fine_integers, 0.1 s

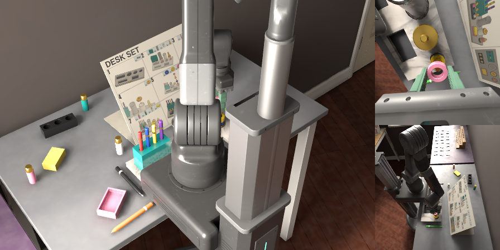R 259 -252 921, 0 1 -100, 97 -26 0, 43. Base. Camera -650 581 1926, 59 -45 -67, -62 -78 -2
25915,-25175,92096,-24892,-19042,-38,4257,0,0,0

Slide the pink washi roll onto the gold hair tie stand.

25895,-25463,91853,-24952,-19088,-71,3265,1,1,1
